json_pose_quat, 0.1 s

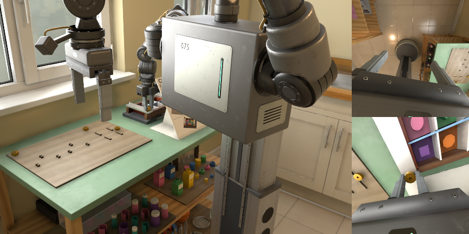R -161 -693 85, 0 1 -100, -100 -9 0, 27. L 456 34 451, 0 0 -100, 0 -100 0, 110. Base. Camera 716 633 693, -58 -72 -38, -79 62 2
{"right": {"position": [-0.161, -0.693, 0.085], "rotation": [0.001, -0.738, 0.675, 0.003], "gripper": 0.027}, "left": {"position": [0.456, 0.034, 0.451], "rotation": [0.001, -1.000, 0.000, 0.001], "gripper": 0.110}, "base": [0.000, 0.000, 0.000]}

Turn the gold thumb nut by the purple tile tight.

{"right": {"position": [-0.162, -0.694, 0.084], "rotation": [-0.003, -0.560, 0.828, 0.003], "gripper": 0.019}, "left": {"position": [0.456, 0.034, 0.452], "rotation": [0.000, -1.000, 0.000, 0.000]}}
